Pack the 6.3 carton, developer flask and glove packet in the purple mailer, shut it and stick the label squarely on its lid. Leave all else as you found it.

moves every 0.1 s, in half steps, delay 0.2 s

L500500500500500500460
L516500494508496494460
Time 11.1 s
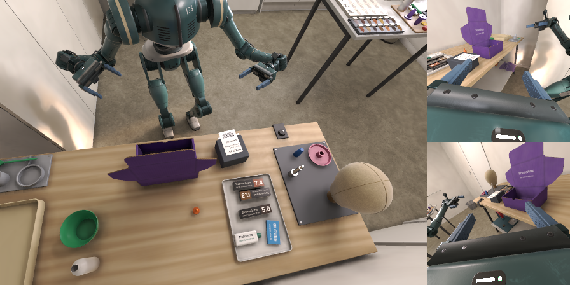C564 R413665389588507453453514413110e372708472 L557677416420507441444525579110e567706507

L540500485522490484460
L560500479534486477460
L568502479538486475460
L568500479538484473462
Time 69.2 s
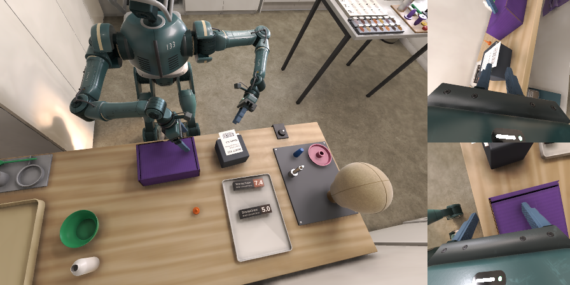C564 R490696346545589491517481403095e394668363 L542693370450529418488591540030e579669489

R494448494504500500460 L468502468500506500500
R476442472506498498460 L465502463
R453460453508498498460 L471502466500502500500
R441476439510498498460 L475502466500502500500
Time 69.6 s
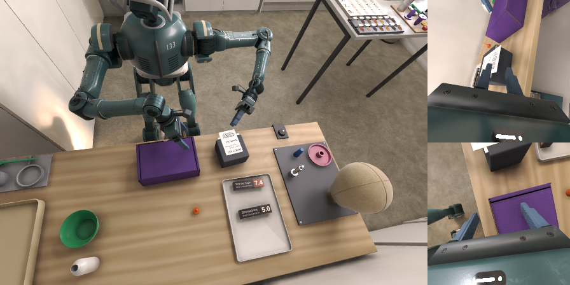C564 R488688344545589493517484403082e393664363 L537694365448529420489591541030e582667482

R437486435510498498460 L480502468500502500470
R437490433510496498460 L488498482
R437490433512498498460 L496492494
R437488435510498498460 L500490500
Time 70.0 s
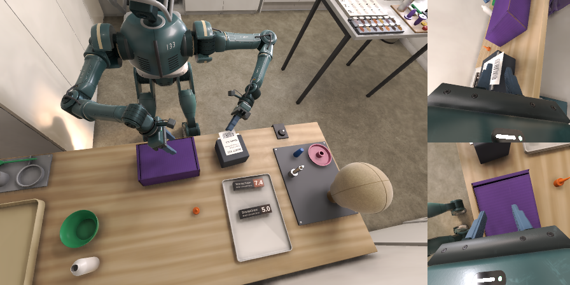C564 R475684331546589501519491402046e387663363 L533694359447530421489591541019e584665473

R437490435510498498463 L500492500
R439492439510498498500 L500494502
R449492447508498498500 L498502504
R470494468
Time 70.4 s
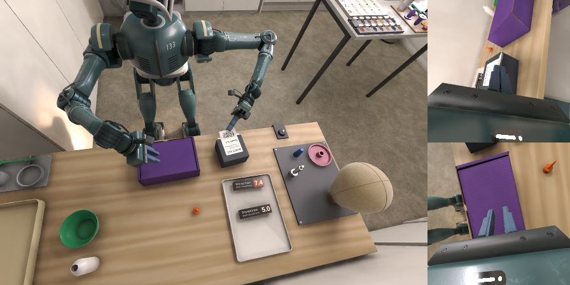C564 R461682317548587509521498402010e387661363 L533692358447529420489591540000e584664474

hold
R500500500500500500500
hold
hold
L498478504
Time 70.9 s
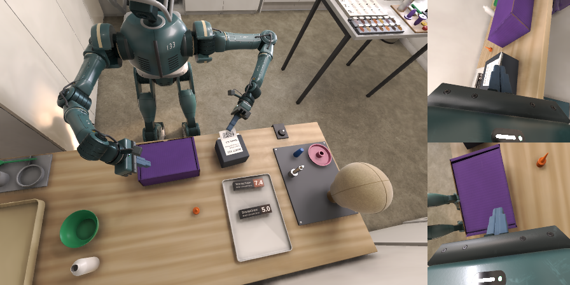C564 R458681313549586511521500402000e388659363 L533692358447529420489591540000e584664474

L500454504
L500438504
L500432500
L494430496500500502500
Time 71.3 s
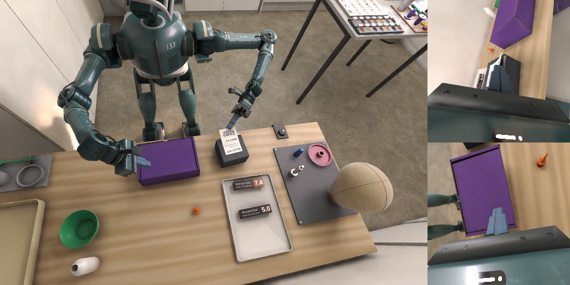C564 R458681313549586511521500402000e388659363 L533686359447530420489591541000e584664475

L482434492
L458450483
L434472471500502500500
L417490465
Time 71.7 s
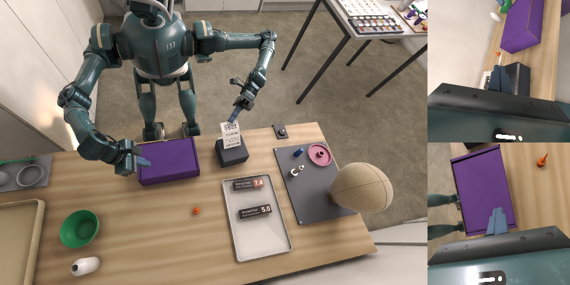C564 R458681313549586511521500402000e388659363 L531672358447529420489591541000e584662471

L413498463500502500500
L411502463e495466414
L413504463500502502500
L413502463
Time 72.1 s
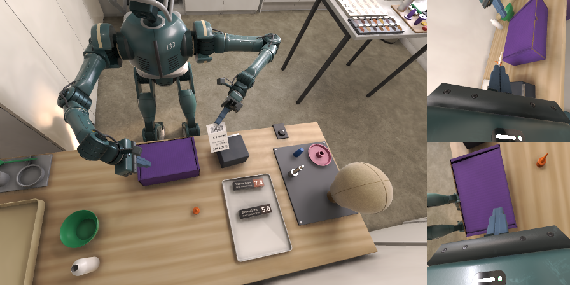C564 R458681313549587511521500402000e388659363 L513670350446530421490590541000e585656454

L413504463500502500500
L413504463
L415502463
L415502463500502502500e457504409
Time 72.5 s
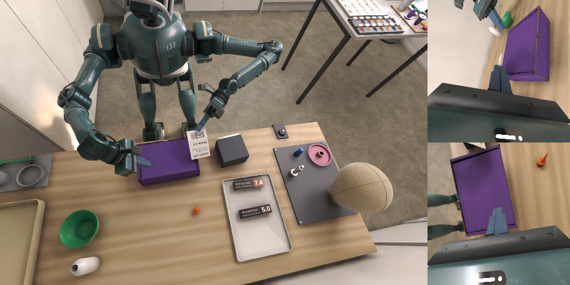C564 R458681313549587511521500402000e388659363 L497670344445530422490590542000e582654439

L417502463e453504415
L424502467e453506425
L438504475
L464502487498502500500
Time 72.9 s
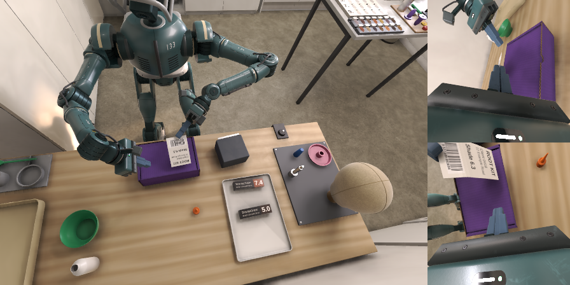C564 R458681313549587511521500402000e388659363 L476671335444530423491590542000e570655415

hold
hold
L502500500
L500502500
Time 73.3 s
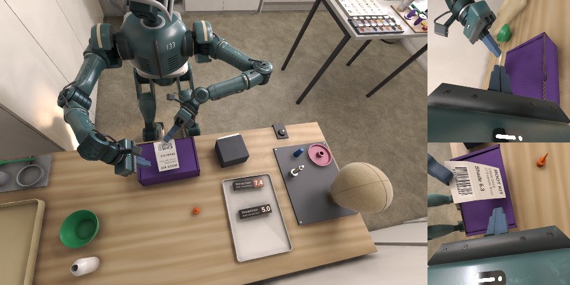C564 R458681313549586511521500402000e388659363 L470671332443529423491591541000e567656411

L498510508500502500500
L496518514
L496526510500502500500
L498530504
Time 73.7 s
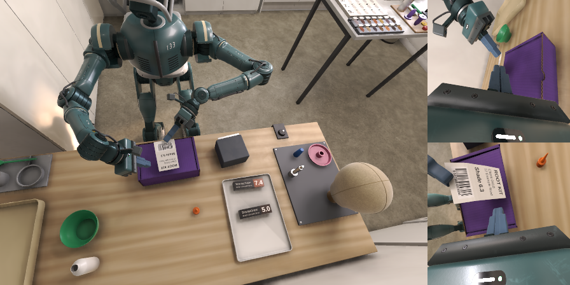C564 R458681313549586511521500402000e388659363 L469673334442529424491591541000e567657411

L500536504
L500538506
L498536510
L496534512
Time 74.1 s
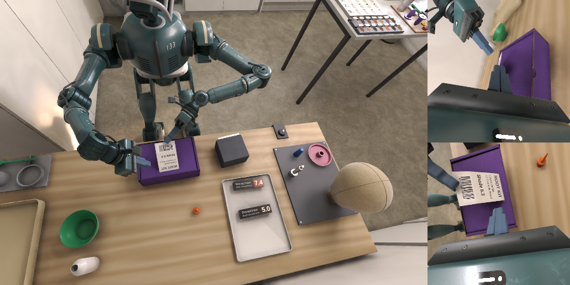C564 R458681313549586511521500402000e388659363 L469679335442529424491591541000e568662412

L496530512
L498528510e498532504
L498524506e502532506
L500520504e498526504
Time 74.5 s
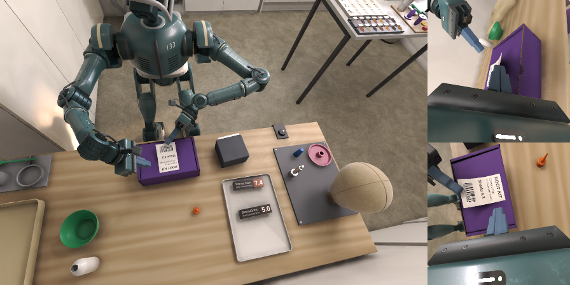C564 R458681313549586511521500402000e388659363 L468686337442529424491591541000e568668412

Le498514502
hold
hold
R528510508
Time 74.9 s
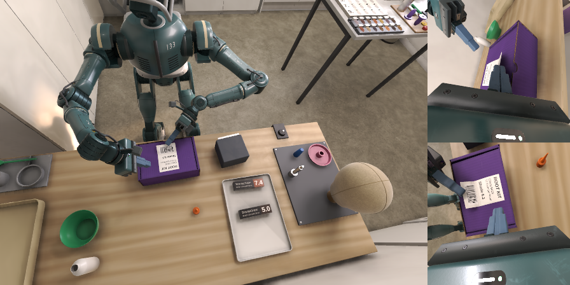C564 R458681313549586511521500402000e388659363 L468689338442529424491591541000e568674413

R558522515
R578530521
R574530519
R554530513
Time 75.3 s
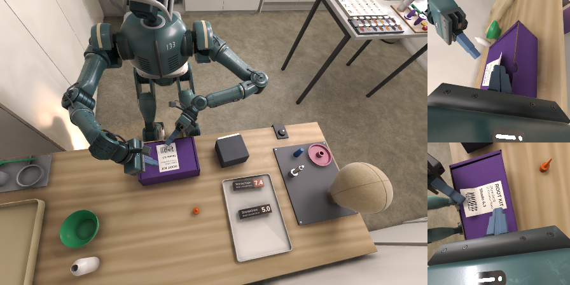C564 R468685315549587511521500402000e393661363 L468689338442529424491591541000e568674413

R528532508
R510532504
R502526500
R500516500
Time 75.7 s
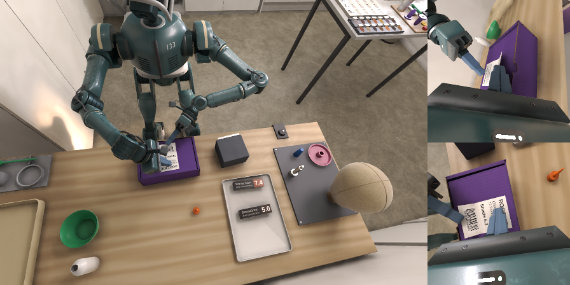C564 R475691318549587511521500402000e397663363 L468689338442529424491591541000e568674413

R498508500
R498494500 L500500500
R498480506
R494480530
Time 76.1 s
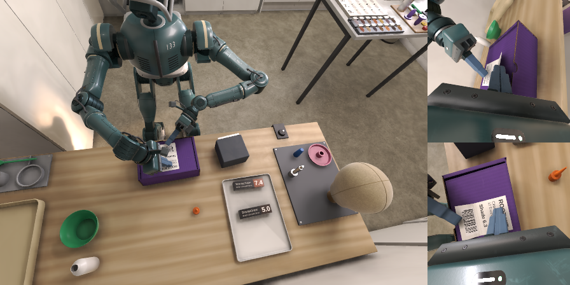C564 R475692318549586510521500402000e397665363 L468689338442529424491591541000e568674413

R489494554
R489516542e466530501 L500500500500500498500
R496528518 L500500500500500498512
R500524504
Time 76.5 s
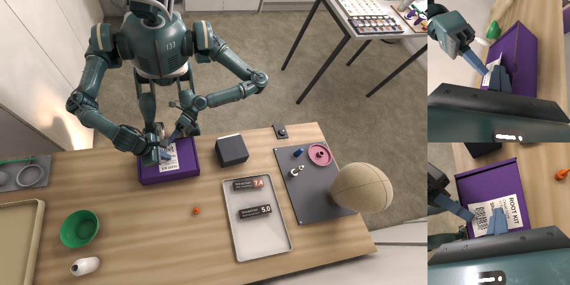C564 R474691325549587510521499402000e390667363 L468689338442529424491591541000e568674413

hold
R500510500
L498502502
L498498506
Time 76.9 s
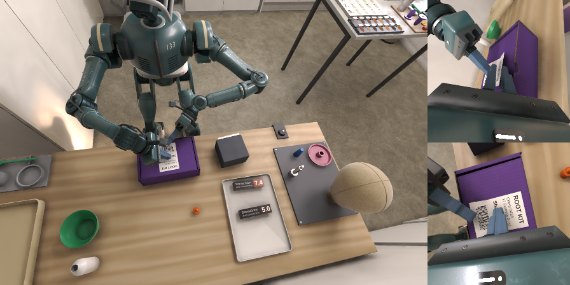C564 R474693326550586510521499402000e389669363 L469689338442529424492591541012e568673413

L496494514
L496492528
R500508500 L501494538
R500494500 L523494536
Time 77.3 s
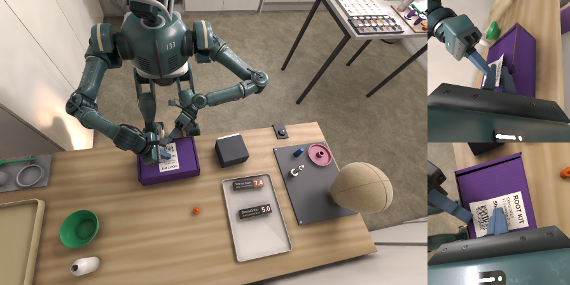C564 R474693326550586510521499402000e390669364 L468688341442529424492591541012e569673414

R498482508 L550492527
R493482540 L578486519
R485494566 L594482515
R489516552 L602480508
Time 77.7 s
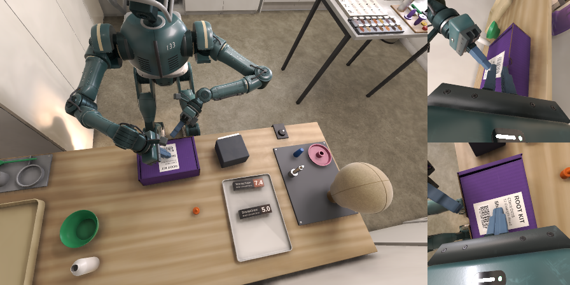C564 R473690327549587511521500402000e390668363 L475687347442529424492591541012e573672420

R496528522e486512502 L602478506e533446592
R500522504e496512502 L594480503e521448580
R500510500 L578482503e511462564
L544490499
